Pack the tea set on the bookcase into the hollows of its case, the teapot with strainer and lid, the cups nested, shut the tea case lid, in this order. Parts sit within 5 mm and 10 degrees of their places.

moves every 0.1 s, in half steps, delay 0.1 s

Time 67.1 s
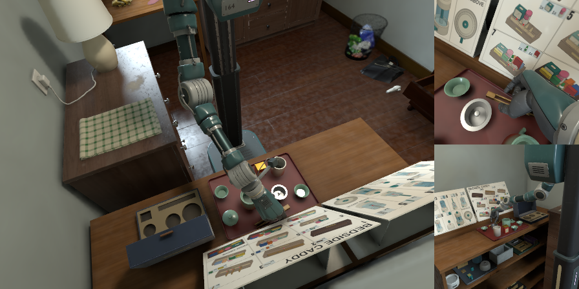C554 R531710329531594517549499413015t515525625i515568626m506543574r490540566l478539560e464636408

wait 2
R501500503499500502500m499501500
R502500505497500501500
R504498506496500503500
R504498506496502503500
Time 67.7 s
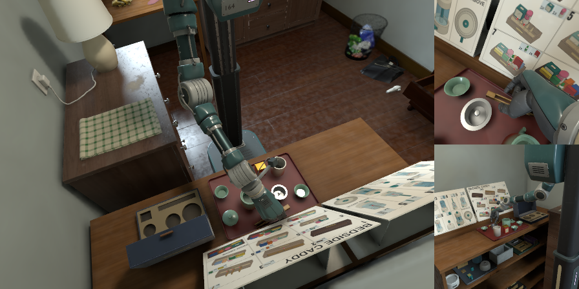C554 R531710329531594516549499413016t515525625i515568626m506544574r490540566l478539560e464637409

R505498504495502502500
Rm501500500
R503496504496500500500
R502498505
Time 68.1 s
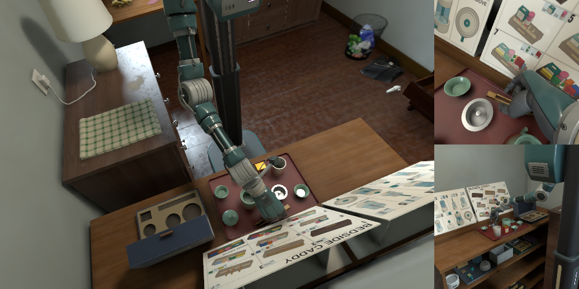C554 R532710330530595513548497412016t515525625i515568626m506544574r490540566l478539560e464638410

R502498505496500503500
R502500505496500503500
R505498504495500502500
R504498506
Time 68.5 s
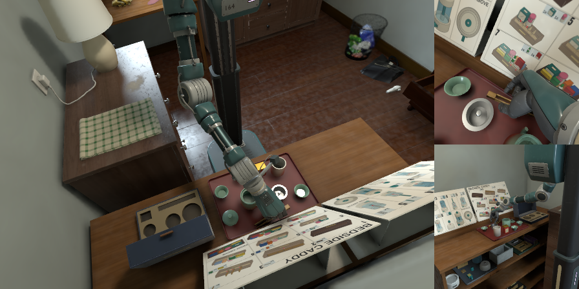C554 R532711330528595510548495412016t515525625i515568626m507544574r490540566l478539560e463639411

R505498504496500500500
R502500505495500502500
hold
R502500505497500501500
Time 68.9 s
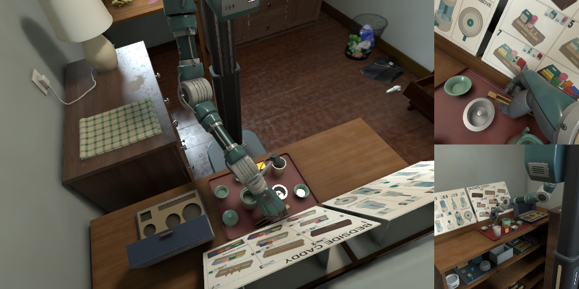C554 R532711330528596507548493413016t515525625i515568626m507544574r490540566l478539560e463639412

R503504504497500501500
R503508504
R501510503
R501510503
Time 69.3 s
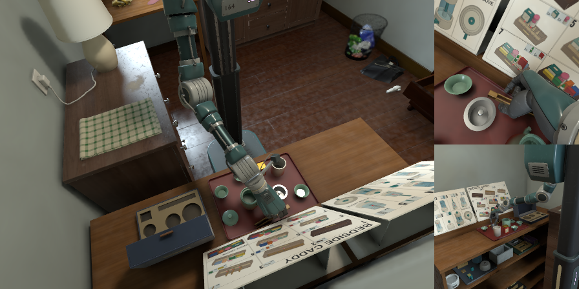C554 R533712331527596506548492413016t515525625i515568626m507544574r490540566l478539560e464639413

R501510503
R503510504
R501510503
R501508503
